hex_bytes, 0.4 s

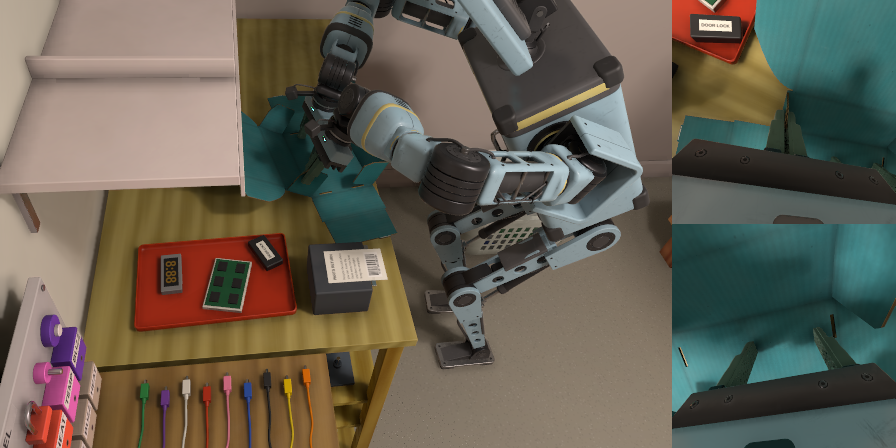R 12 919 1078, -26 96 -10, -35 0 93, 79. L 12 867 907, -48 86 -16, -34 -1 94, 2. Base. Camera 936, 7 74 66, 100 -9 0

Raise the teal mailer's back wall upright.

80080080080080080045C6647F07727FA7CE80DFFF800800800
